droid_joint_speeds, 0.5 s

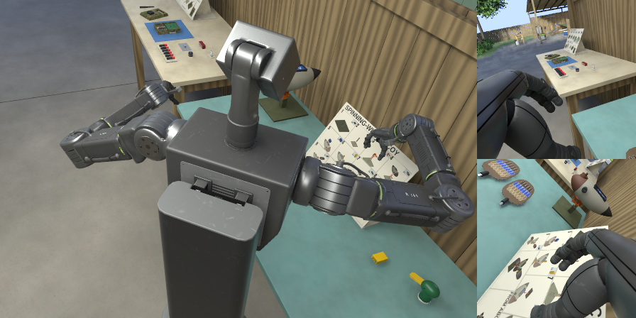R joints 53 65 -49 92 91 -62 -26, 548 -328 1090, 2 0 -100, 72 69 1, 53, tips 13 6 105, 20 72 106, 5 72 105, -8 34 55, -18 33 50. L joints -4 60 2 112 19 -49 85, 545 428 1086, 57 -22 -79, -66 -69 -29, 50, tips 12 -7 104, 20 -70 105, 6 -70 105, -8 -34 55, -18 -33 50. Torso joints 854. Base. Camera -531 -172 1888, 71 21 -67, 35 -93 8

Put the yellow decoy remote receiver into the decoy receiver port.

[0.00, 0.00, 0.00, 0.00, 0.00, 0.00, 0.00, 0.25, 0.000, -0.035, -0.004, -0.014, 0.035, -0.004, 0.001, -0.072, -0.084, 0.000, 0.000, 0.000, 0.000, 0.000, 0.000, 0.00, 0.00, 0.00, 0.00, 0.00, 0.00, 0.00, 0.38, 0.000, 0.000, 0.000, 0.000, 0.000, 0.000, 0.000, 0.000, 0.000, 0.000, 0.000, 0.000, 0.000, 0.000, 0.000, 0.000, 0.000, 0.000, 0.000]
